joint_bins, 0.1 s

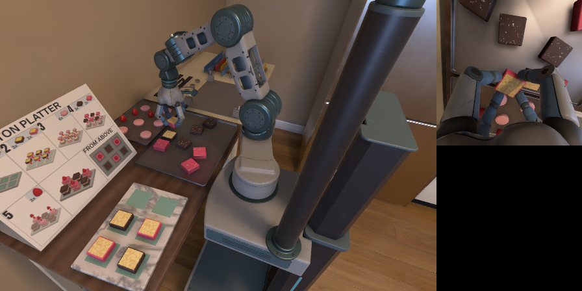R joints 76 -67 21 107 0 51 -71, 472 -218 61, 0 0 -100, 46 89 0, 45, tips 0 -32 157, 37 0 156, 0 32 157, -30 0 156. Torso joints 578. Base. Camera 19 500 645, 24 -72 -66, -93 -36 5

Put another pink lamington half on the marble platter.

124 119 119 137 129 127 135 47 128 128 128 128 128 128 128 127 127 128 128 128 128 128 128 128
